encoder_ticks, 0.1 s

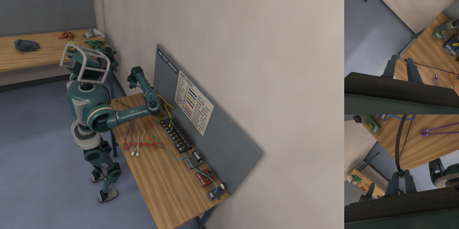R joints 104 20 -77 106 109 -77 118, 354 67 342, -1 43 -90, -47 -80 -38, 16. L joints 131 91 -107 132 -89 103 -112, 333 382 284, 25 14 -96, 47 -88 -1, 27. Torso joints 464. Base. Camera -145 -1115 1344, 44 56 -70, 85 -51 13
3234,2271,1171,3258,3283,1173,3393,16,3537,3078,836,3555,1030,3217,777,27,464,0,0,2048

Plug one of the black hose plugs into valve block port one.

3236,2300,1112,3314,3181,1152,3347,0,3537,3078,836,3555,1030,3217,777,27,464,0,0,2048
